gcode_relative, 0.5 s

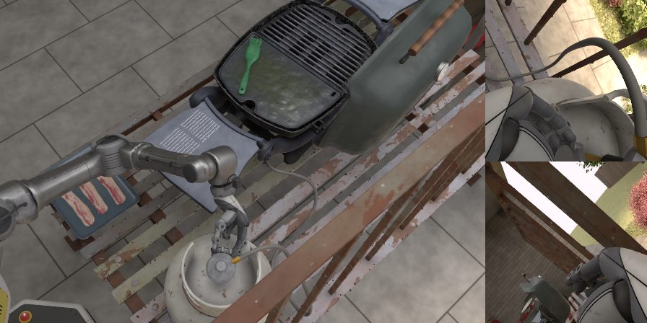R 482 -45 675, 0 100 -7, 100 0 0, 104, tips 9 -10 133, 25 112 135, 7 113 135, -11 113 131. L 653 264 408, -25 -92 -29, -69 -4 72, 45, tips 13 -18 134, 26 -77 135, 6 -81 136, -11 -46 60. Camera 659 -198 1747, 1 48 -88, 100 7 6

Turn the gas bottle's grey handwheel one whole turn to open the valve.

T1 G91 G1 X-0.2 Y0.3 Z0.1
T2 G91 G1 X0.0 Y0.0 Z0.7 A0.0 B0.0 C0.0 S57.7
T2 M100 (thumb) -2.4 18.7 0.8
T2 M100 (index) 1.2 -12.9 0.3
T2 M100 (middle) -0.3 -14.5 1.4
T2 M100 (ring) 0.0 0.6 2.9
